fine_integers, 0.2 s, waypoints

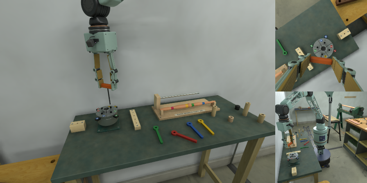R 727 -557 1097, 0 0 -100, 76 -65 0, 73. Base. Camera 699 93 1325, -17 -90 -40, -98 21 -4
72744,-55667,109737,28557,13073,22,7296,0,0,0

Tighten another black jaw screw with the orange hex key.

72780,-55888,109537,25855,17834,24,6353,-7,4,-1
